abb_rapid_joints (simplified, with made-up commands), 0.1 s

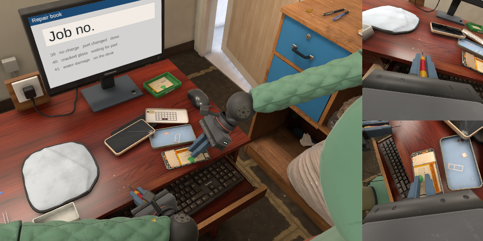R joints 79 64 -111 121 90 -27 -30, 608 -194 31, 15 65 -74, 97 -22 0, 13. L joints 64 28 -116 128 -14 -108 -67, 567 26 19, 92 10 -37, 11 -99 0, 13. Torso joints 663. Base. Camera 95 211 824, 58 -40 -71, -53 -85 4
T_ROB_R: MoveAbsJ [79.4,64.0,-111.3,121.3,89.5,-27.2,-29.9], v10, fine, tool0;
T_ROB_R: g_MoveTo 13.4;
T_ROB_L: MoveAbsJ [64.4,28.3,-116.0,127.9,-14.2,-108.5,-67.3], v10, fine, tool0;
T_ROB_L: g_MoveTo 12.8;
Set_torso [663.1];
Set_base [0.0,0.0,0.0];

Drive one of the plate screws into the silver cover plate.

T_ROB_R: MoveAbsJ [79.4,64.1,-111.3,121.3,89.5,-27.2,-29.8], v10, fine, tool0;
T_ROB_L: MoveAbsJ [64.6,28.4,-115.7,127.9,-13.9,-108.2,-67.4], v40, fine, tool0;
T_ROB_L: g_MoveTo 0.0;
